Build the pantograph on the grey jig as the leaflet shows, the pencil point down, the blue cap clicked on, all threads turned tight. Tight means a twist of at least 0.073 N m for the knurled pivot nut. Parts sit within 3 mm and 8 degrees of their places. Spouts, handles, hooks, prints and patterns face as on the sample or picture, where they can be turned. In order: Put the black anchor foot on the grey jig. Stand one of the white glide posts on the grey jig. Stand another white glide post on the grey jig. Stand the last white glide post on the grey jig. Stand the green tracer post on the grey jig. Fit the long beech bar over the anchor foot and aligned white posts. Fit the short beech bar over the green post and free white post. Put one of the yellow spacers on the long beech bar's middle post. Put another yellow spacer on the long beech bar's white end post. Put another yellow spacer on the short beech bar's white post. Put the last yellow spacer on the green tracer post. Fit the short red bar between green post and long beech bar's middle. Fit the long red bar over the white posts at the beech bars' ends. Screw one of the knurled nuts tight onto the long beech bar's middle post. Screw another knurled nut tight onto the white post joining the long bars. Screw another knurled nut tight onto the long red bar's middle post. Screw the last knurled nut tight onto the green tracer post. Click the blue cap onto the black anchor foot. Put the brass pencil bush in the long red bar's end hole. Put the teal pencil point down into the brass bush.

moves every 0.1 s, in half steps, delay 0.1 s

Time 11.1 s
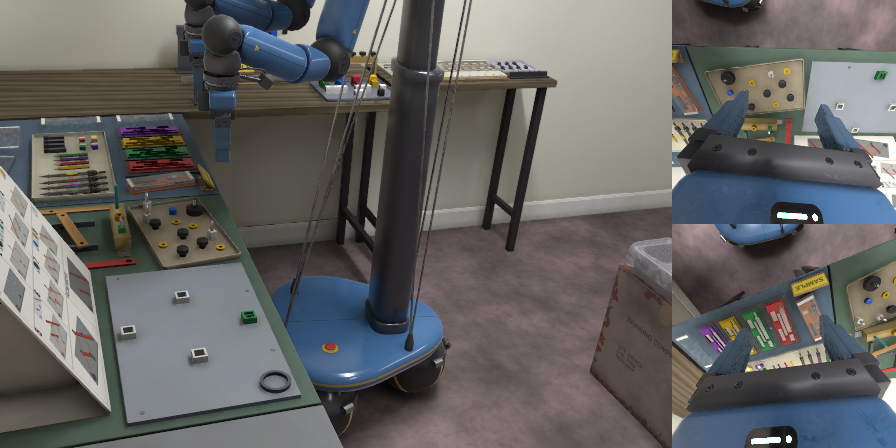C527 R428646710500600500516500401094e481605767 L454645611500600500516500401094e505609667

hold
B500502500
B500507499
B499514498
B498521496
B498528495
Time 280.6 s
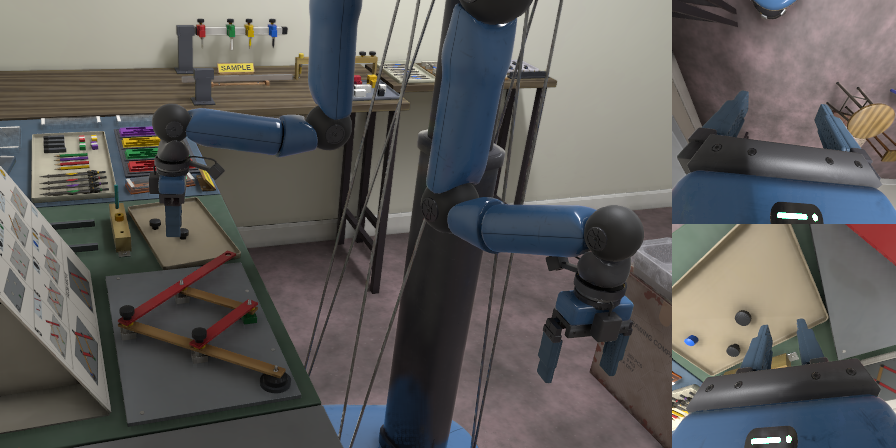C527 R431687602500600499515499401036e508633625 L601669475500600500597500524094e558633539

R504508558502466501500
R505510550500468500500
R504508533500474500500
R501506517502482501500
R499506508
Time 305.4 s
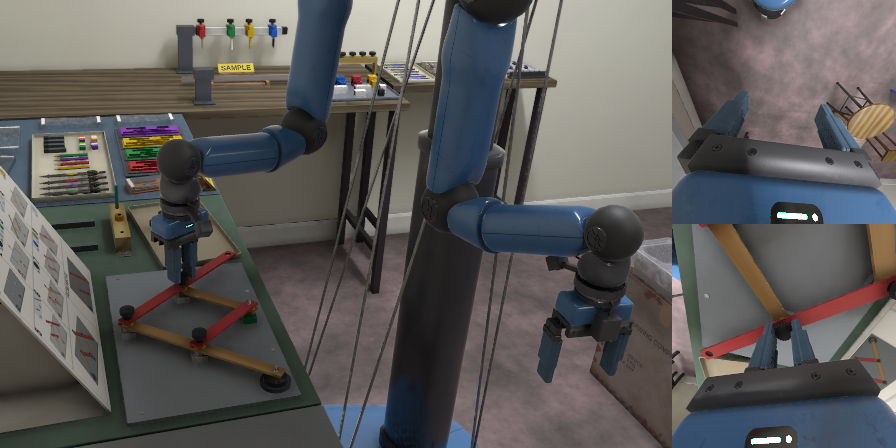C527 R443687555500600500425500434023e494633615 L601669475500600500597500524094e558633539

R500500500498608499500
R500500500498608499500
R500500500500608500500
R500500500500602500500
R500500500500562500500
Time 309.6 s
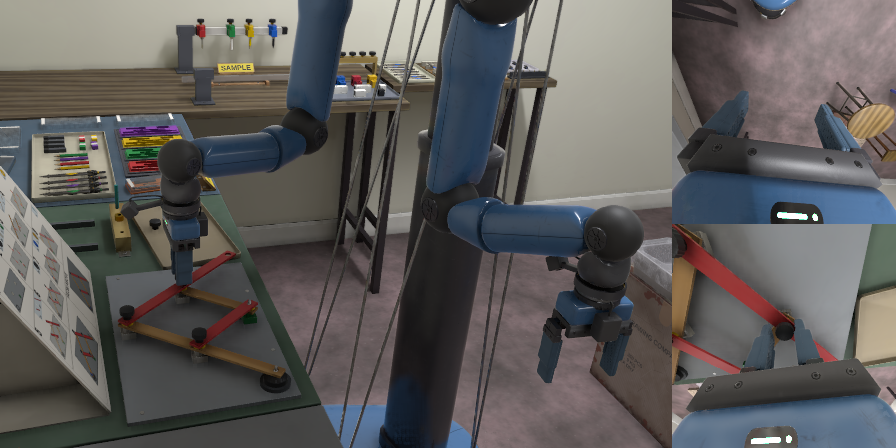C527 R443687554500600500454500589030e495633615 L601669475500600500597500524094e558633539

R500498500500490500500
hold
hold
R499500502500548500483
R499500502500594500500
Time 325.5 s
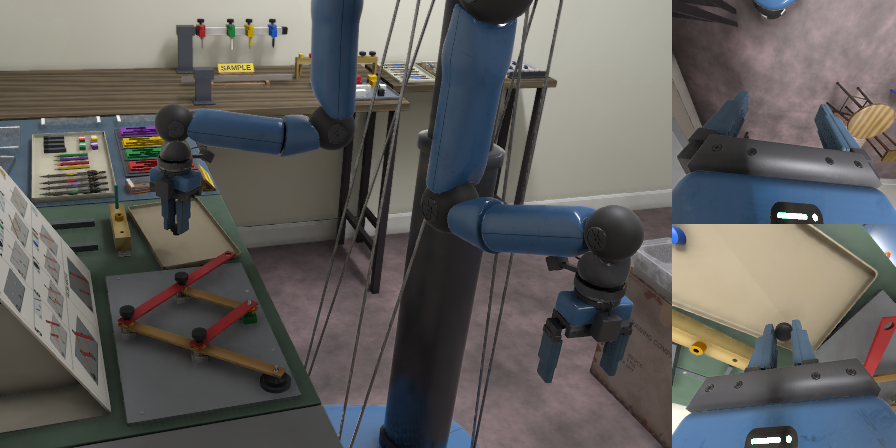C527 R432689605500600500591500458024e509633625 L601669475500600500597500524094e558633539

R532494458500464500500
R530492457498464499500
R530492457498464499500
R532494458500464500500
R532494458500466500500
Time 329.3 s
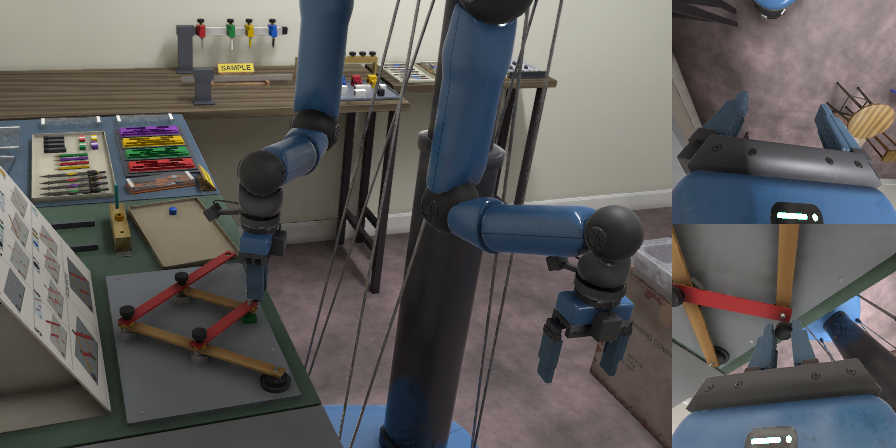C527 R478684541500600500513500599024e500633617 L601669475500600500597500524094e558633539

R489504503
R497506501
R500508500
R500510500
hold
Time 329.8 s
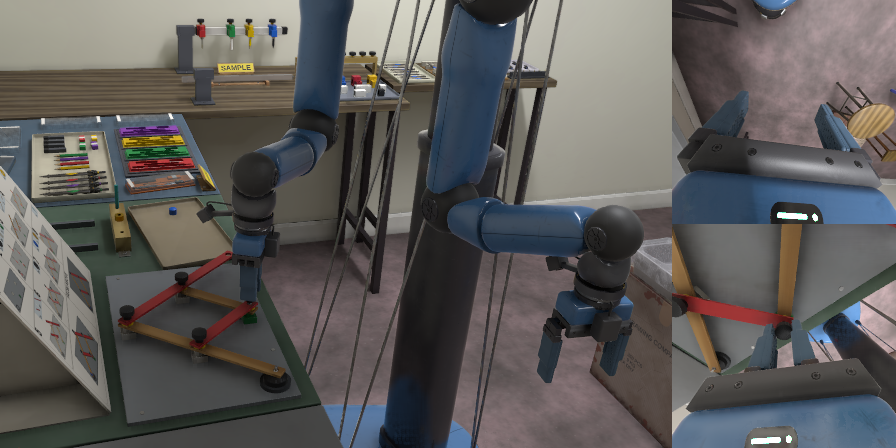C527 R476685541499600500513500599024e500633617 L601669475500600500597500524094e558633539

hold
R500504500500544500500
R500504500500586500500
R502504501500600500500
R502504501498602499500
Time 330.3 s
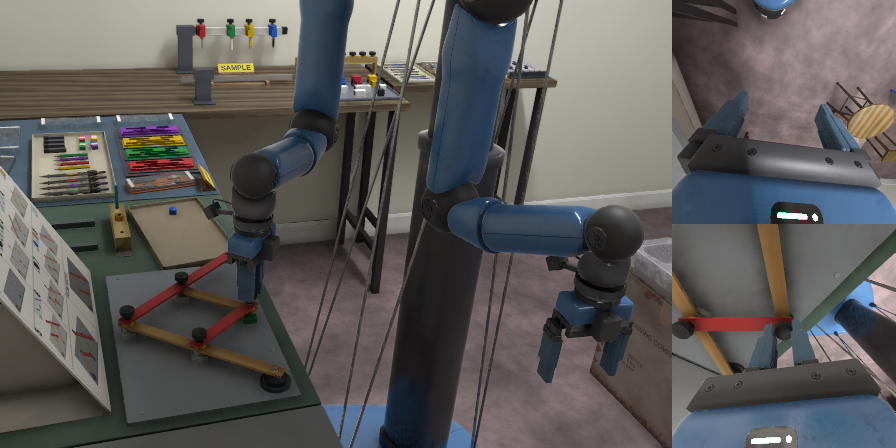C527 R476686541499600500544500590024e500633617 L601669475500600500597500524094e558633539

R502504501498602499500
R500504500501602498500
R500504500501602498500
R502504501500602500500
R502504501500602500500
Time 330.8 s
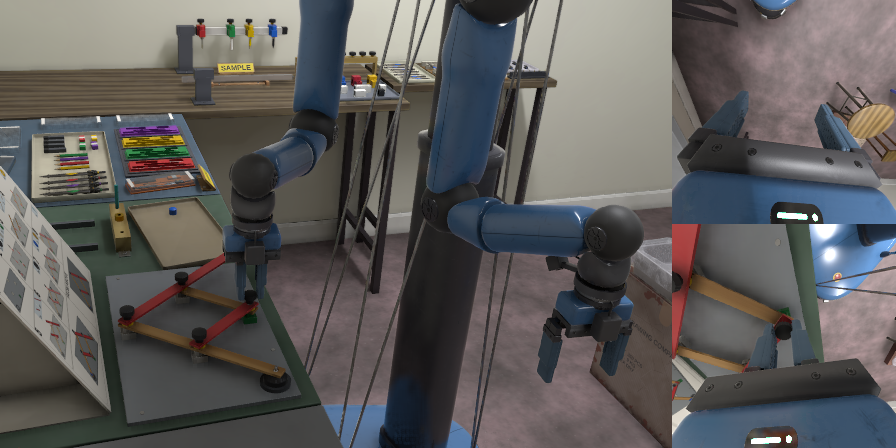C527 R476686541500600500599500514024e500633617 L601669475500600500597500524094e558633539

R502504501500602500500
R502504501498602499500
R502504501498602499500
R502504501499602497500
R502504501501602498500
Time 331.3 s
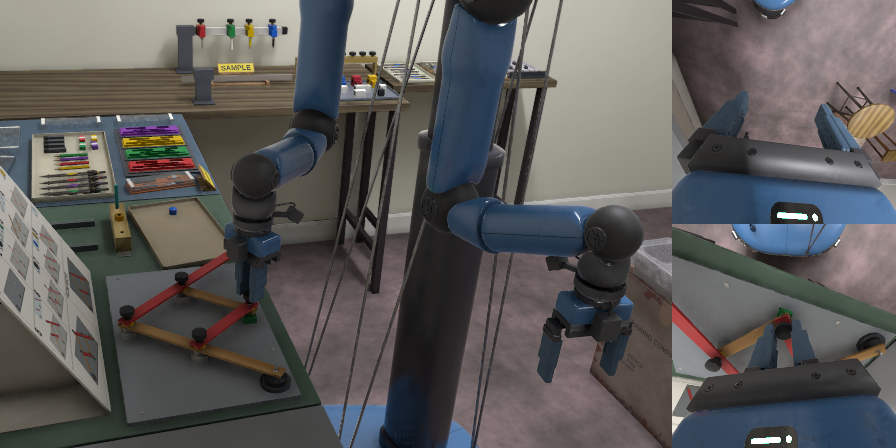C527 R476686541499600500567500426024e500633617 L601669475500600500597500524094e558633539

R502504501501602498500
R502504501500602500500
R502504501498602499500
R502504501498602499500
R502504501500604500500
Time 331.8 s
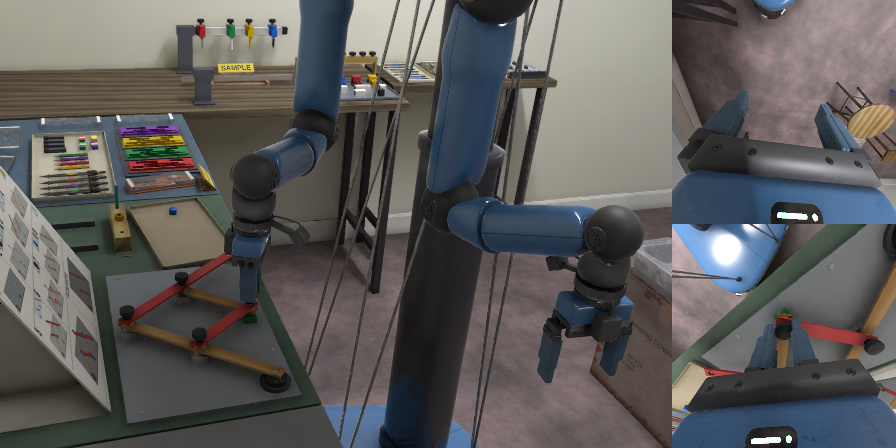C527 R476686541499600500477500403024e500633617 L601669475500600500597500524094e558633539

R502504501500602500500
R502504501498602499500
R502504501499602497500
R502504501501602498500
R502504501500596500500
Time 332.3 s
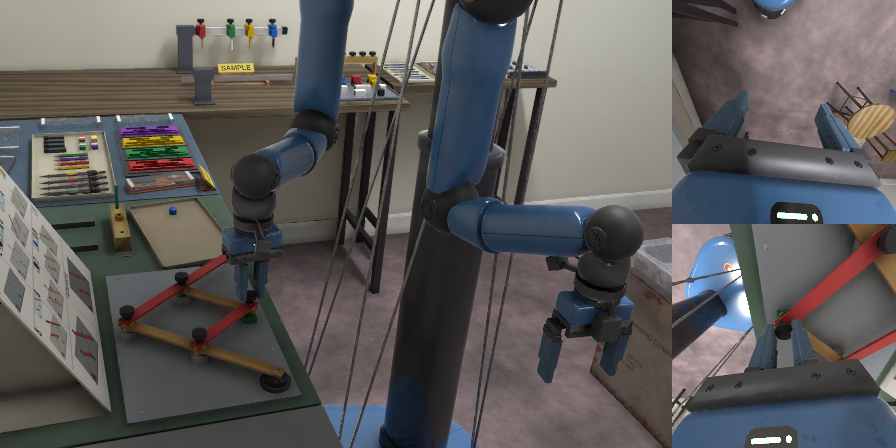C527 R476686541500600500406499465024e500633617 L601669475500600500597500524094e558633539

R502504501500558500500
R502504501501520498500
hold
hold
R500500500500500500500
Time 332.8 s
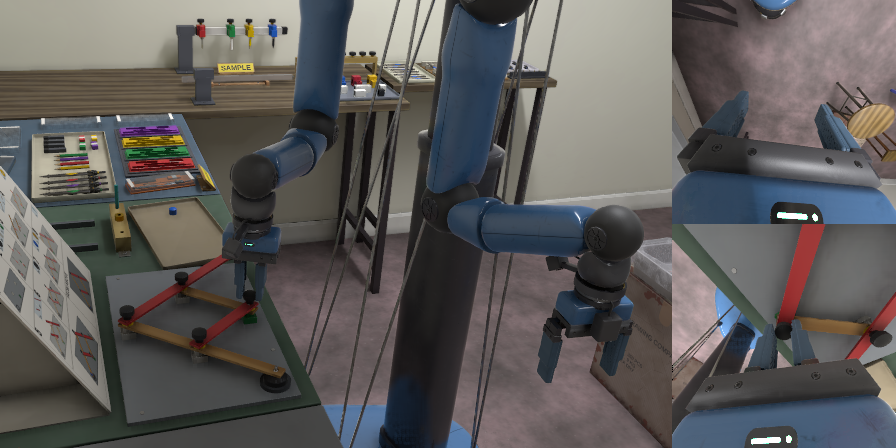C527 R476686541499600500400499510024e500633617 L601669475500600500597500524094e558633539

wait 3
R500500500500500500510
R500500500500500500507
hold
hold
R500500500500498500500
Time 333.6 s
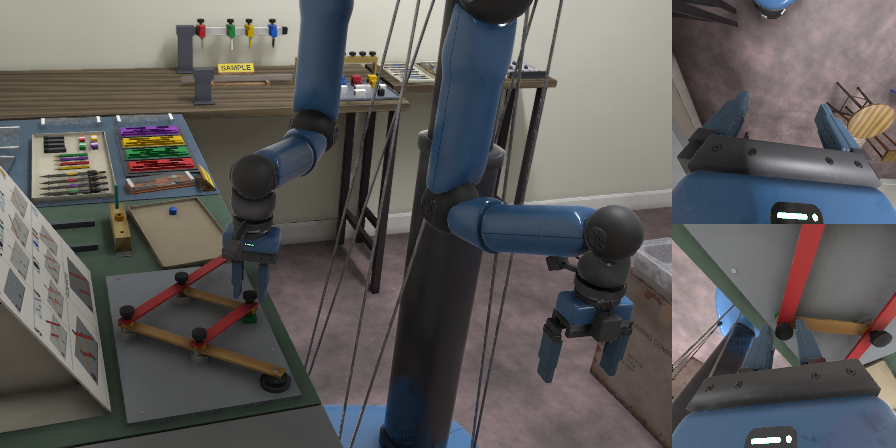C527 R476686541499600500400499510033e500633617 L601669475500600500597500524094e558633539

R500500500500462500500
R502502501500418500500
R502502501501398498500
R500500500501392498500
R500500500500390500500
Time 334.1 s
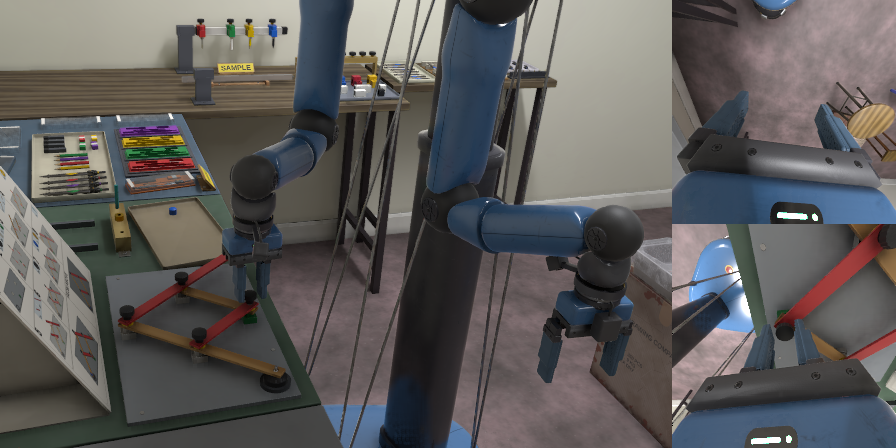C527 R476686541500600500413500450031e500633617 L601669475500600500597500524094e558633539

R500500500500392500500
R500500500500392500500
R500500500500392500500
R499500502500392500500
R499500502500392500500
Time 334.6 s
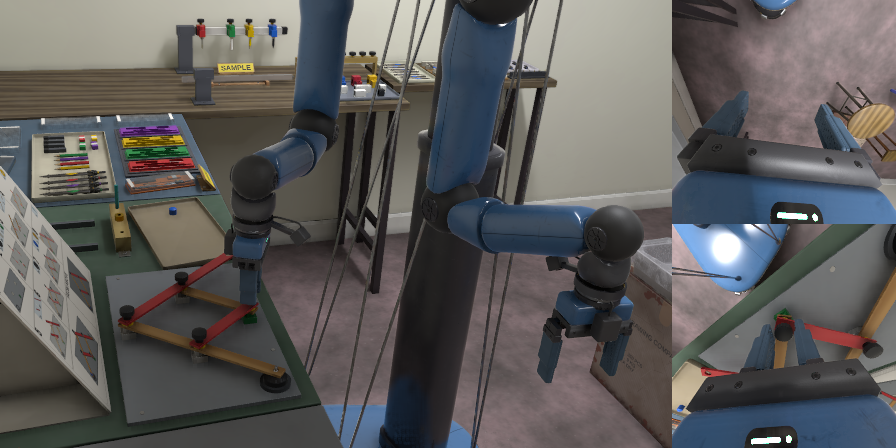C527 R476686541500600500500500400031e500633617 L601669475500600500597500524094e558633539

R500500500500392500500
R500498500500390500500
R500498500502390501500
R500500500502392501500
R500500500500392500500
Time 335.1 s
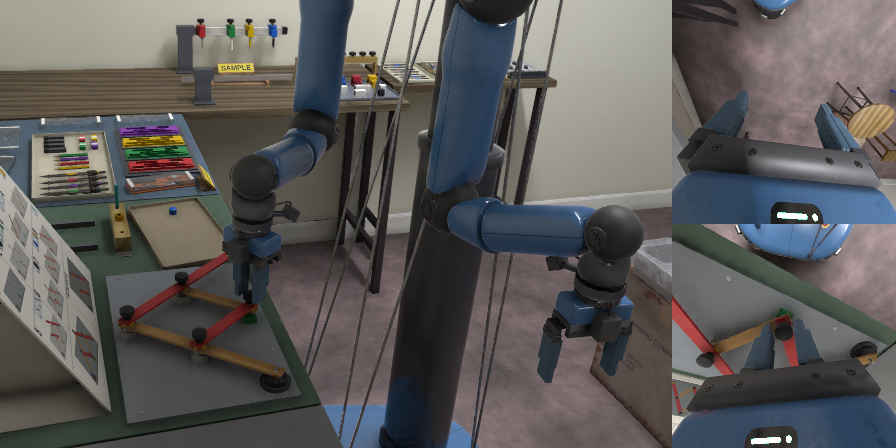C527 R476686541500600500587500451031e500633617 L601669475500600500597500524094e558633539

R500500500500392500500
R500500500500392500500
R500500500500392500500
R500500500500392500500
R500500500502392501500
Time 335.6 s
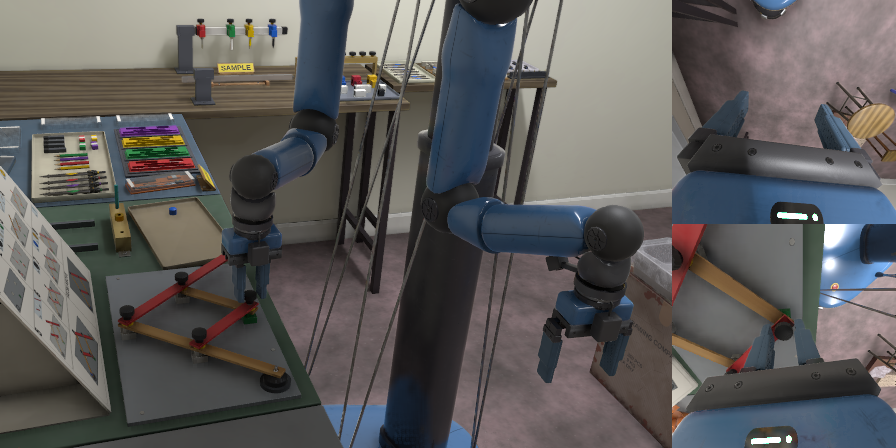C527 R476686541500600500587500550031e500633617 L601669475500600500597500524094e558633539

R500500500502390501500
R500498500500390500500
R500498500500392500500
R500500500500392500500
R500500500500392500500
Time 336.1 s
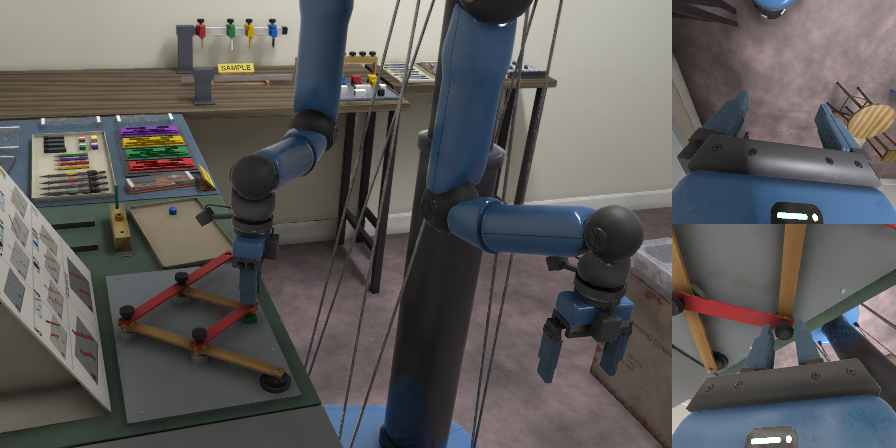C527 R476686541500600500500500600031e500633617 L601669475500600500597500524094e558633539

R500500500500392500500
R500500500500392500500
R500500500500394500500
R499500502500428500500
R501500503500474500500
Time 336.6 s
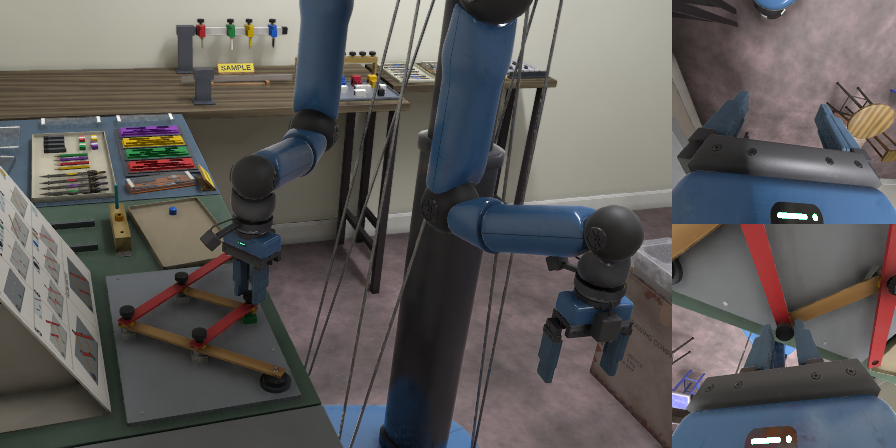C527 R476686541500600500416500554031e500633617 L601669475500600500597500524094e558633539

R500500500500496500500
hold
R500498500500504500483
R500498500500538500500
R500500500500582500500
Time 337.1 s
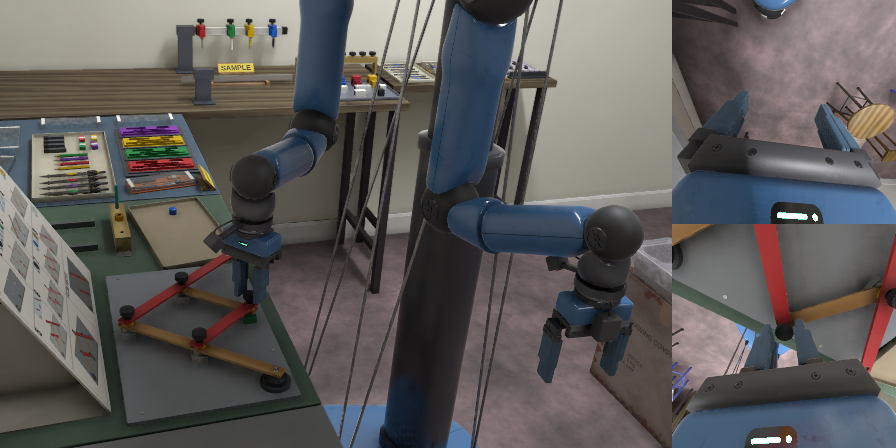C527 R476686541500600500416500554031e500633617 L601669475500600500597500524094e558633539

R500500500500604500500
R500500500500606500500
R500500500500608500500
R502500501500608500500
R502500501500608500500
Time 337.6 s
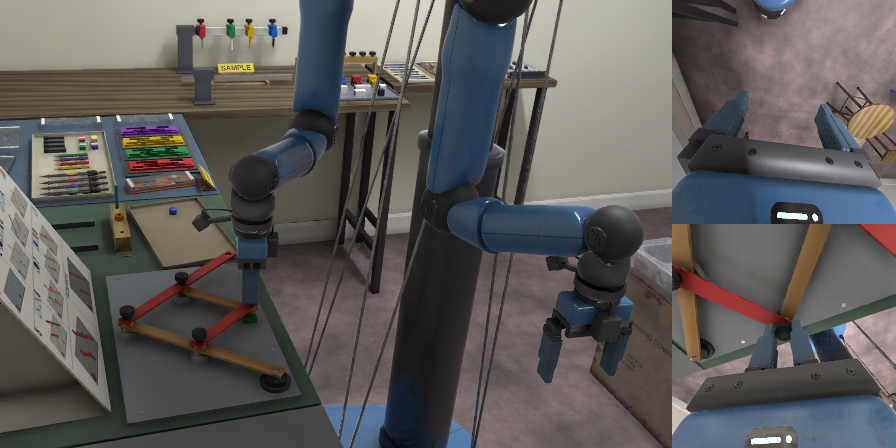C527 R475686541500600500499500600023e500633617 L601669475500600500597500524094e558633539

R502500501500610500500
R502500501500610500500
R502500501500608500500
R500500500498608499500
R500500500499608497500
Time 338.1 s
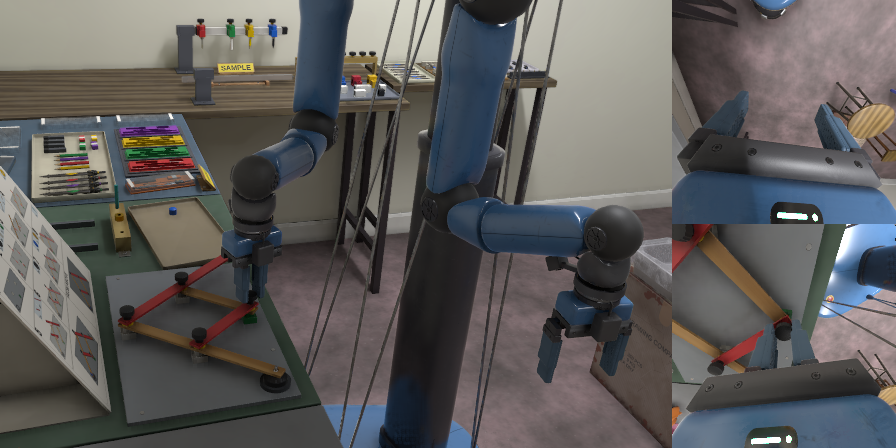C527 R476686541499600500586501551023e500633617 L601669475500600500597500524094e558633539

R502500501501608498500
R502500501500608500500
R502500501500608500500
R502500501498608499500
R502500501498608499500
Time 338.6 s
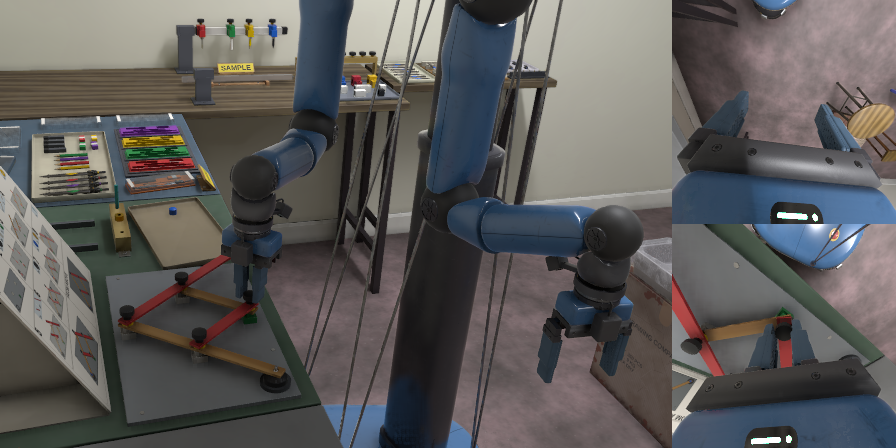C527 R475686541499600500587501451023e500633617 L601669475500600500597500524094e558633539

R500500500501608498500
R501500498501608498500
R501500498498610499500
R502500501498610499500
R500500500498608499500
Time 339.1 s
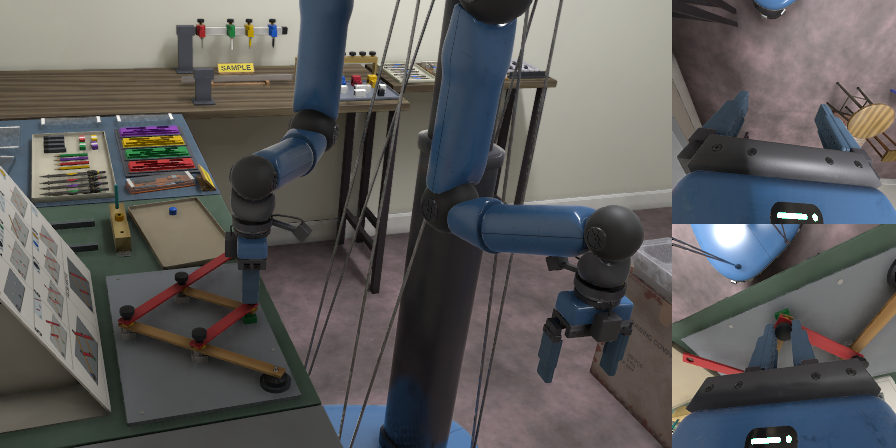C527 R476686541500600500501500400023e500633617 L601669475500600500597500524094e558633539

R500500500500608500500
R501500498500608500500
R501500498500608500500
R500500500500610500500
R500500500499610502500
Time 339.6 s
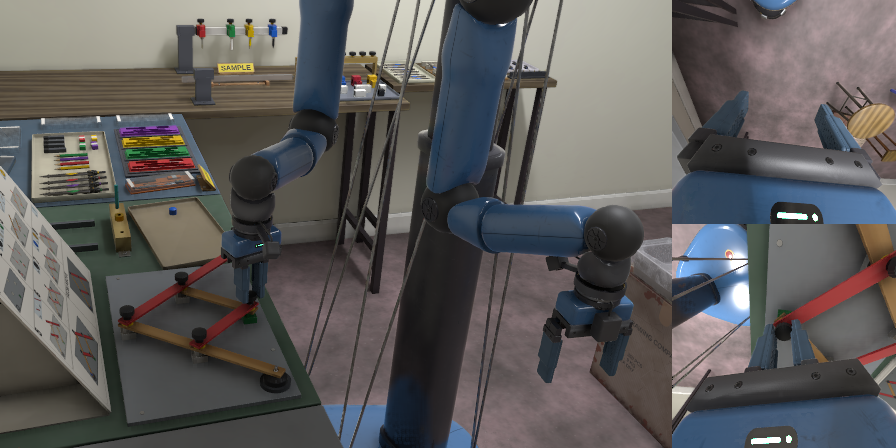C527 R476686541500600500414500449023e500633617 L601669475500600500597500524094e558633539

R500500500499606502500
R500500500500570500500
R500500500500526500500
hold
hold
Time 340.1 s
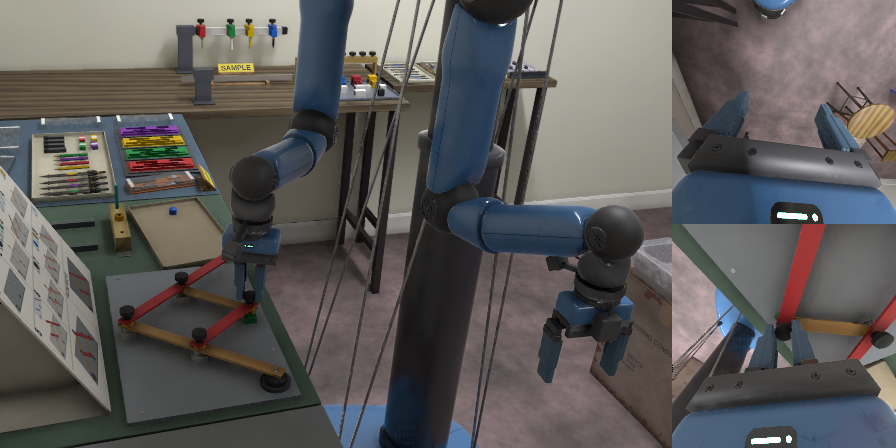C527 R476686541500600500400500510023e500633617 L601669475500600500597500524094e558633539

R500500500498500499510
R500500500498500499508
R500500500500500500500
hold
hold
hold
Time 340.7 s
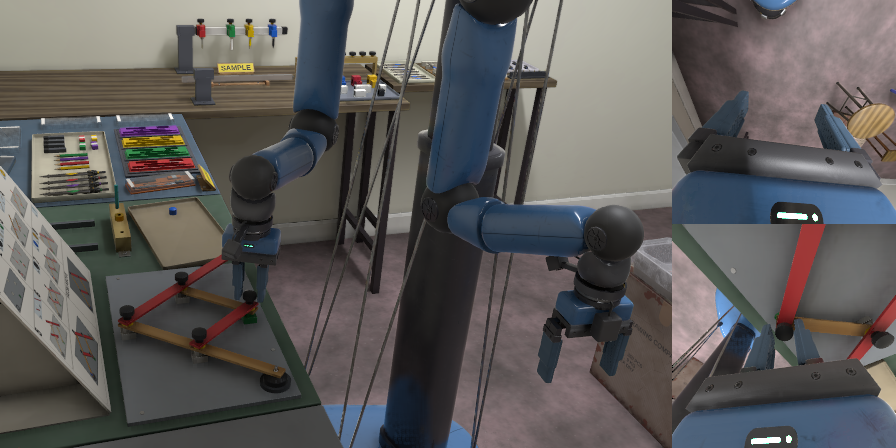C527 R476686541500600500400500510033e500633617 L601669475500600500597500524094e558633539

R502498501500482500500
R502498501500440500500
R500500500500406500500
R500500500500394500500
R500500500500392500500
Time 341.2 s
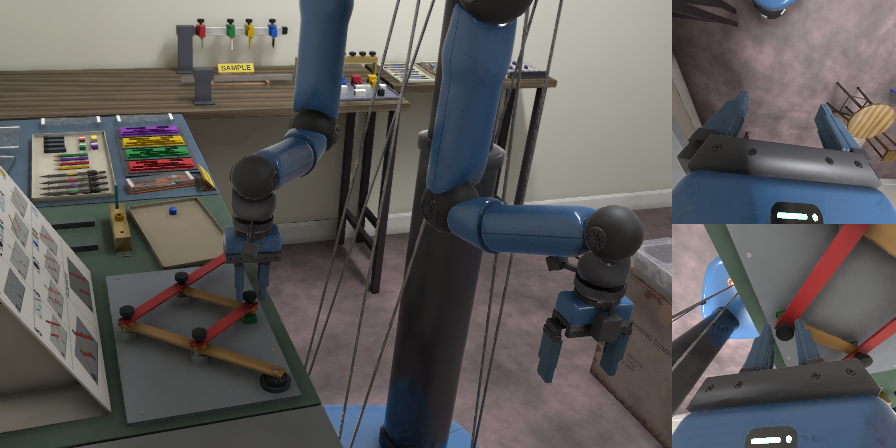C527 R476686541500600500405500469031e500633617 L601669475500600500597500524094e558633539

R500500500500392500500
R500500500500390500500
R499500502500390500500
R499500502502392501500
R500498500502392501500
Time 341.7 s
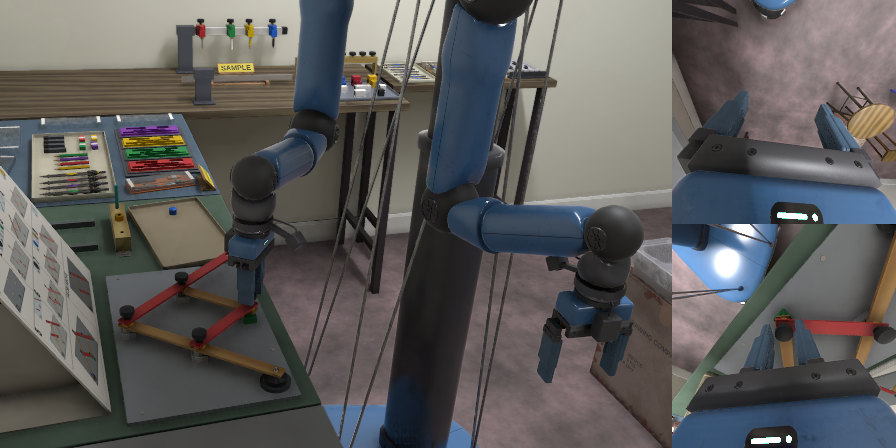C527 R476686541500600500480500402031e500633617 L601669475500600500597500524094e558633539

R501498498500392500500
R500500500500392500500
R499500502500392500500
R500500500500392500500
R500500500502392501500
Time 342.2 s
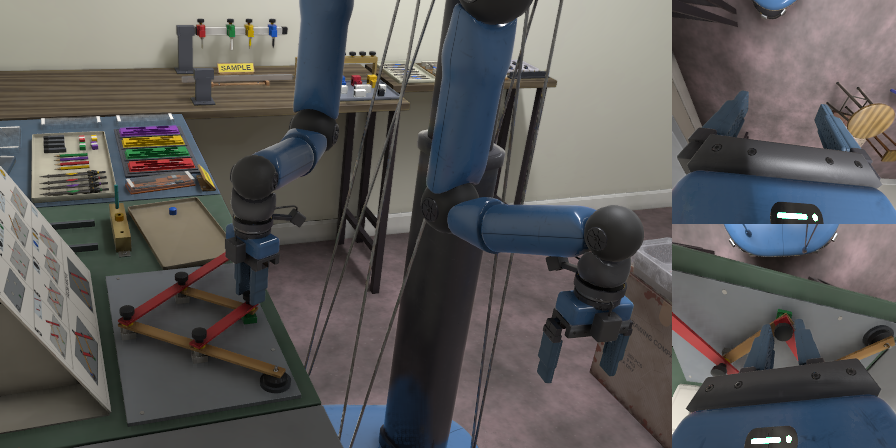C527 R476686541500600500575500433031e500633617 L601669475500600500597500524094e558633539

R500500500502392501500
R500500500500392500500
R500500500500390500500
R500498500500390500500
R500498500500392500500
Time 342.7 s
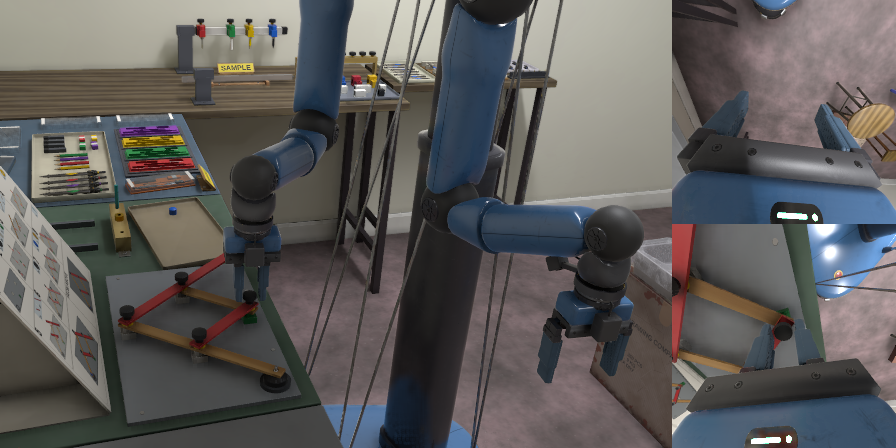C527 R476687541500600500595500531031e500633617 L601669475500600500597500524094e558633539

R500500500502392501500
R500500500502392501500
R500500500500392500500
R500500500500392500500
R500500500500392500500
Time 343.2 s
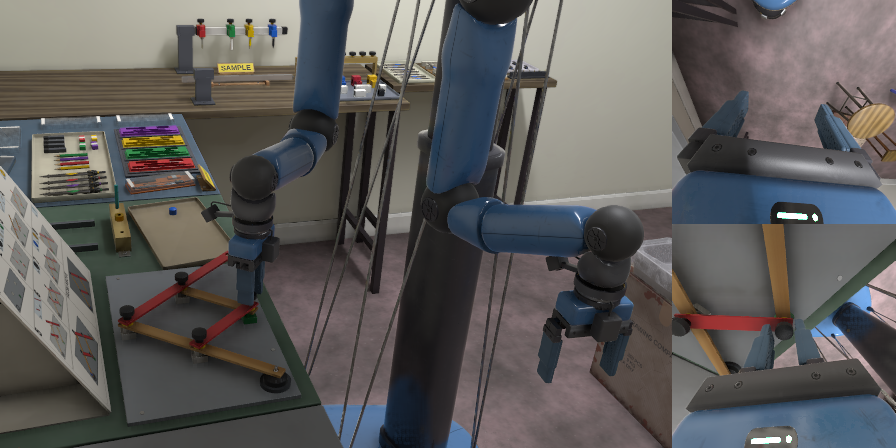C527 R476686541500600500520500598031e500633617 L601669475500600500597500524094e558633539

R500498500500392500500
R500498500500392500500
R500500500500390500500
R500500500500408500500
R499500502500452500500
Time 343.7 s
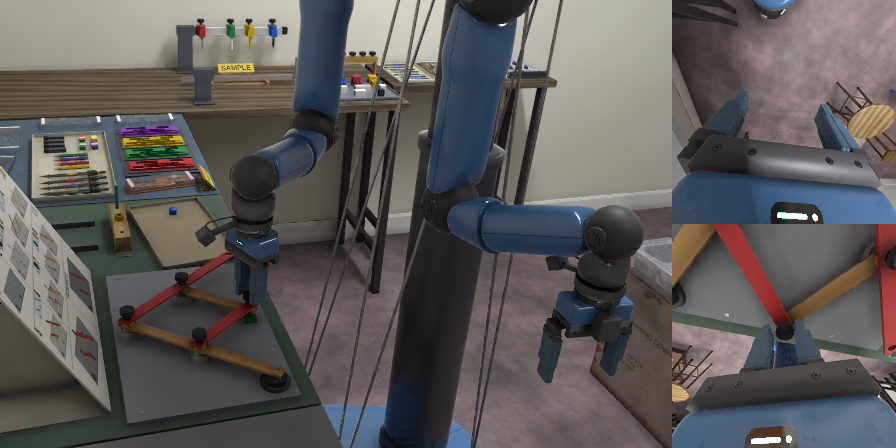C527 R476686541500600500425500567031e500633617 L601669475500600500597500524094e558633539

hold
hold
R500500500500546500482
R500500500500592500500
R500500500500608500500
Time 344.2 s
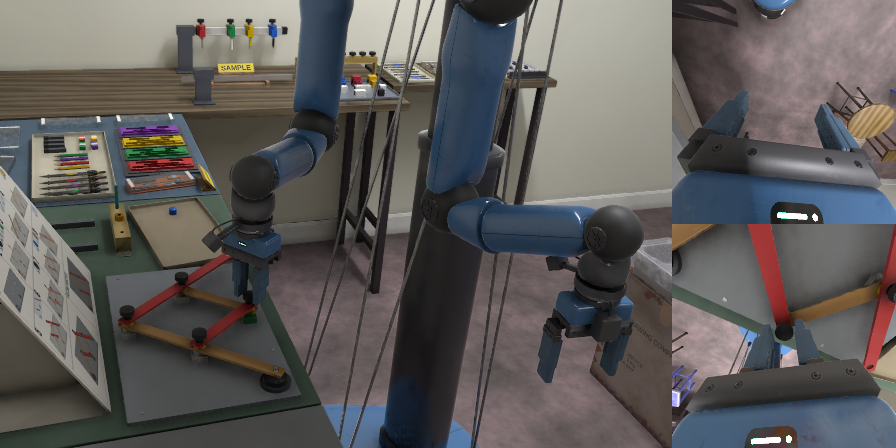C527 R476686541500600500421500561031e500633617 L601669475500600500597500524094e558633539

R502500501500610500500
R502500501500608500500
R500500500500608500500
R500500500500608500500
R500500500500608500500
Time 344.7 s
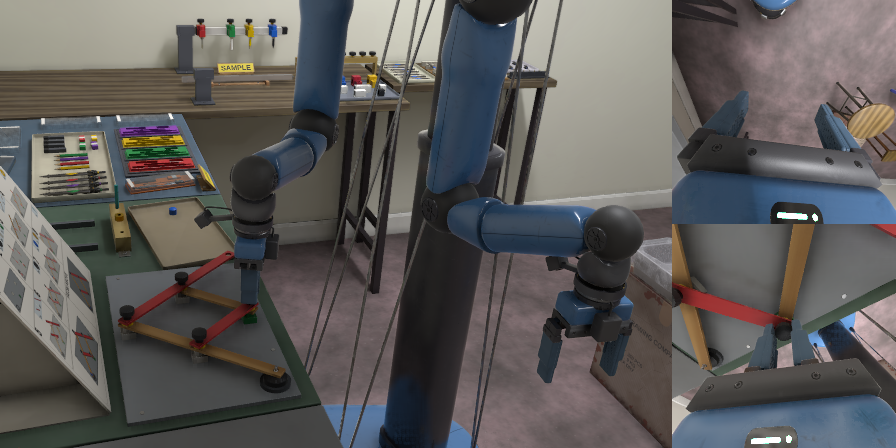C527 R476687541500600500513500599023e500633617 L601669475500600500597500524094e558633539

R502500501500608500500
R502498501500608500500
R502500501499610497500
R502500501499610497500
R502500501500608500500
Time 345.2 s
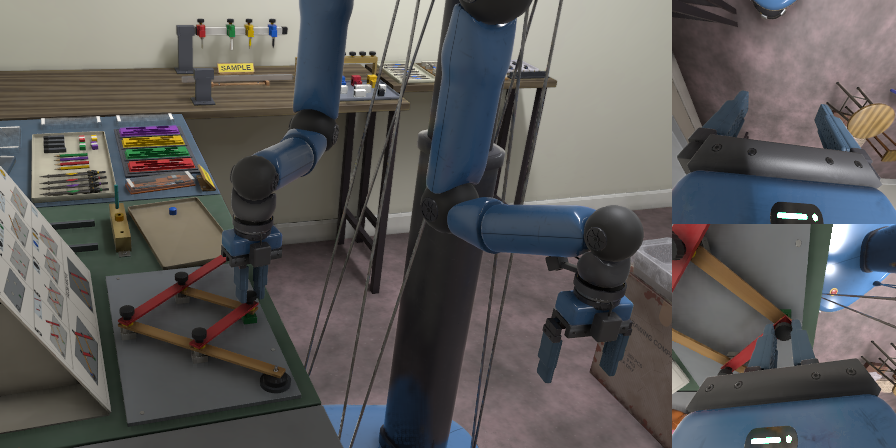C527 R475687541499600500592501538023e500633617 L601669475500600500597500524094e558633539

R502500501500608500500
R502498501499608497500
R502498501499608497500
R502500501501608498500
R503500499500608500500
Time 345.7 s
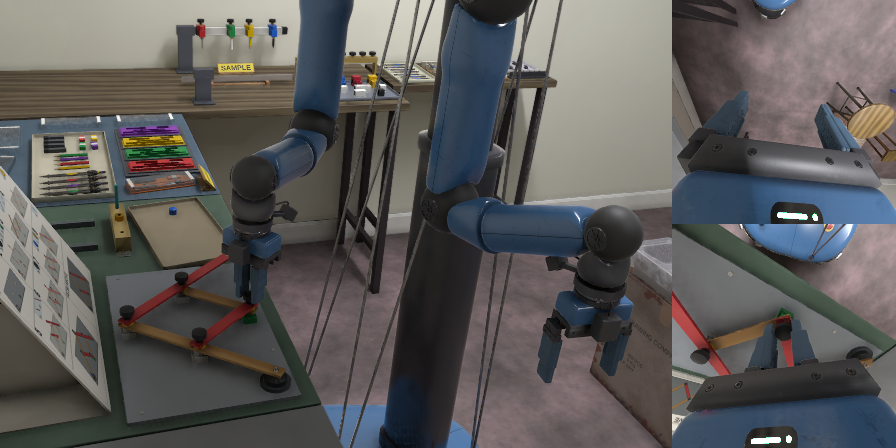C527 R475687541499600500579500439023e500633617 L601669475500600500597500524094e558633539

R503500499498610499500
R500500500498610499500
R500500500498608499500
R501500498498608499500
R501500498498608499500
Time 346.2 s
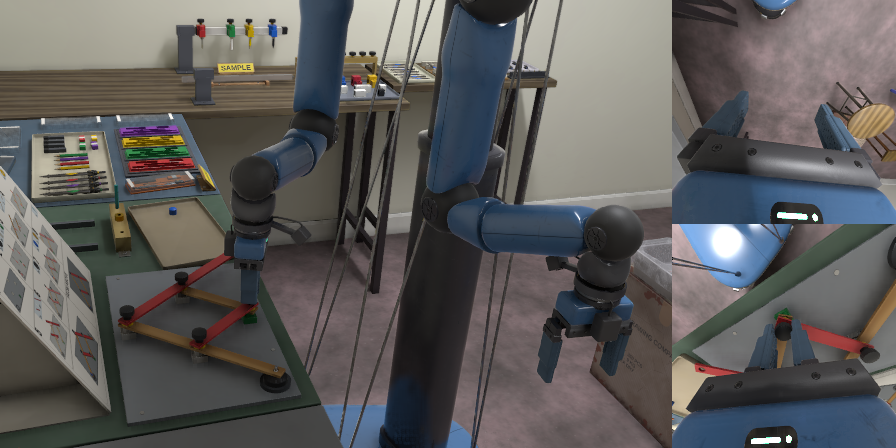C527 R476687541499600500487500401023e500633617 L601669475500600500597500524094e558633539

R501500498500608500500
R501500498500608500500
R500500500498608499500
R500500500498610499500
R500500500500602500500
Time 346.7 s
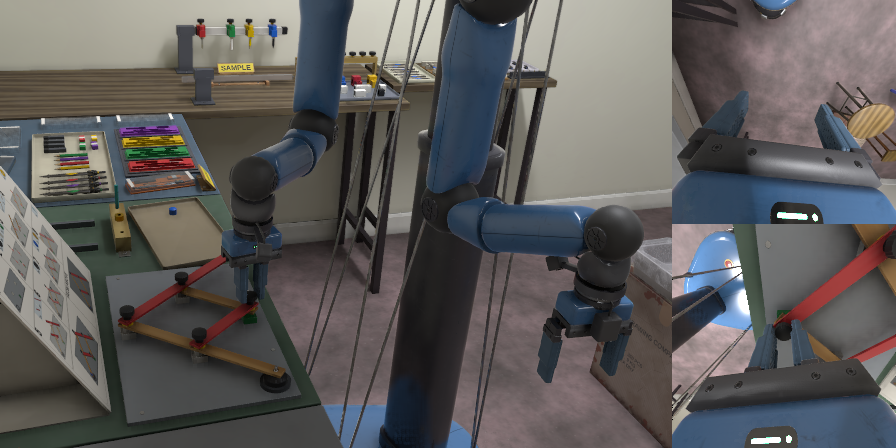C527 R476687541500600500408500462023e500633617 L601669475500600500597500524094e558633539

R500498500500562500500
hold
hold
hold
R500500500499500502510
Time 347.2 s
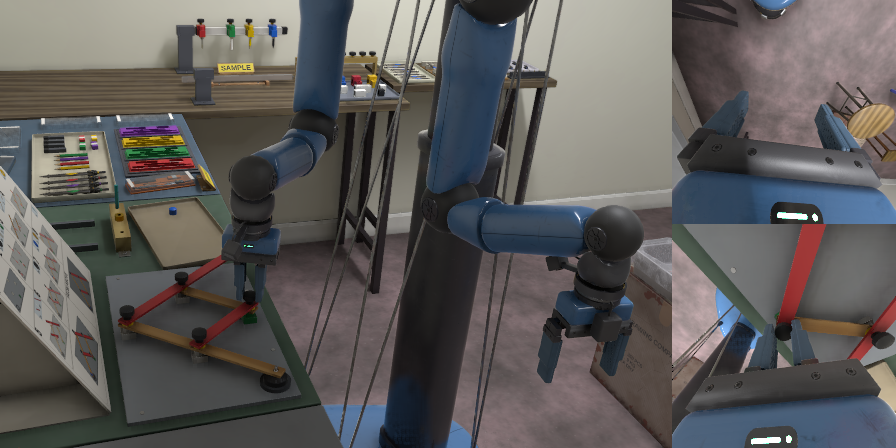C527 R476687541500600500400500509023e500633617 L601669475500600500597500524094e558633539

R500500500500500500507
R500500500500500500500
hold
hold
hold
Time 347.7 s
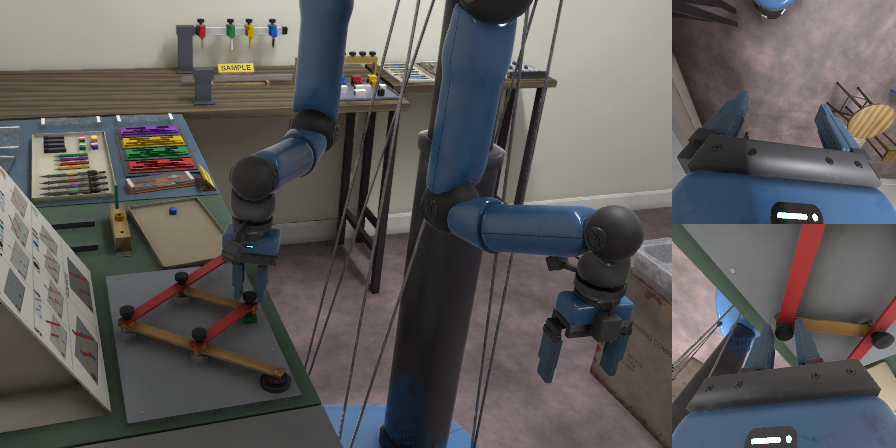C527 R475687541500600500400500509030e500633617 L601669475500600500597500524094e558633539

R502500501500476500500
R502500501500430500500
R500500500500400500500
R500498500500394500500
R500498500500392500500
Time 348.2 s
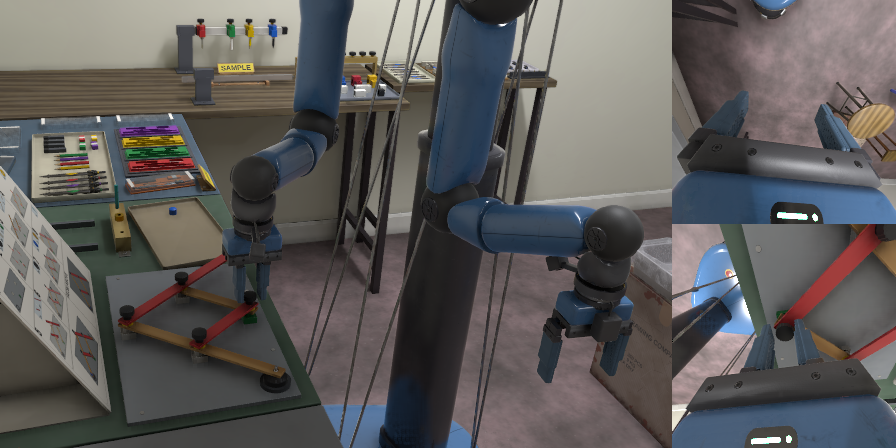C527 R476687541500600500411500455030e500633617 L601669475500600500597500524094e558633539

R500500500500392500500
R500500500500392500500
R500500500502392501500
R500500500502392501500
R500500500501392498500
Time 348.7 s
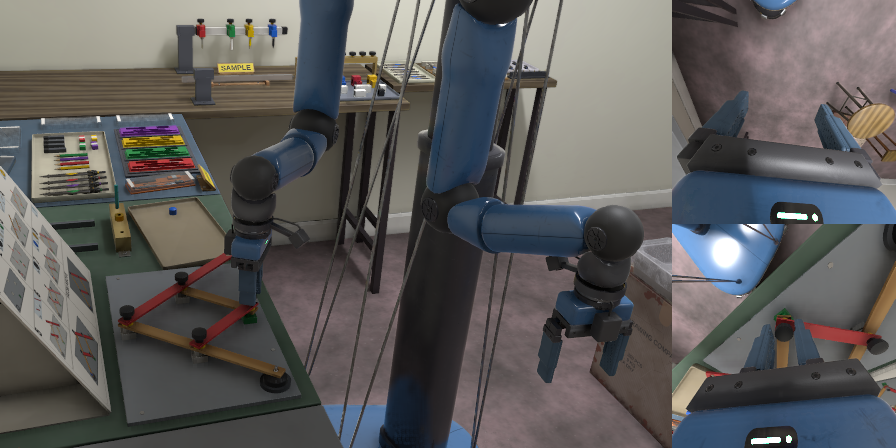C527 R476687541499600500494500400030e500633617 L601669475500600500597500524094e558633539

R500500500501390498500
R500500500500392500500
R500498500500392500500
R500498500500392500500
R500500500500392500500
